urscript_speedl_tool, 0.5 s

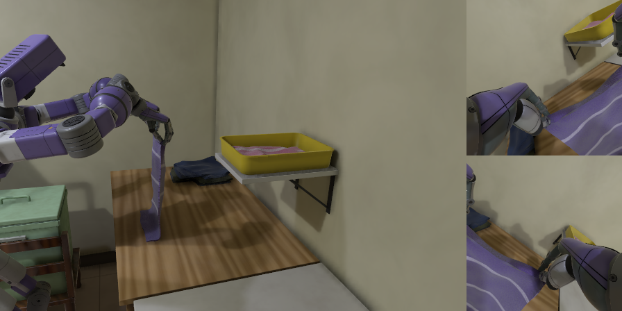R -248 340 1217, 14 99 5, 93 -15 35, 0, tips 17 48 121, 22 60 126, 2 54 124, -12 51 122. L -326 342 1423, 13 99 5, -93 14 -35, 0, tips 18 -45 122, 21 -59 127, 4 -51 123, -13 -49 122. Base. Camera 731, 1 30 95, 100 -4 0

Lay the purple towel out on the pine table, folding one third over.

speedl(in_tool([0.000, 0.066, 0.084, 0.01, 0.00, 0.00]), a=5) # right
rq_move(255) # right
set_thumb([0.000, 0.000, 0.000]) # right
set_index([0.000, 0.000, 0.000]) # right
set_middle([0.000, 0.000, 0.000]) # right
set_ring([0.000, 0.000, 0.000]) # right
speedl(in_tool([0.000, -0.065, 0.083, 0.00, 0.00, 0.00]), a=5) # left
rq_move(255) # left
set_thumb([0.000, 0.000, 0.000]) # left
set_index([0.000, 0.000, 0.000]) # left
set_middle([0.000, 0.000, 0.000]) # left
set_ring([0.000, 0.000, 0.000]) # left
set_base([0.000, 0.000, 0.000])
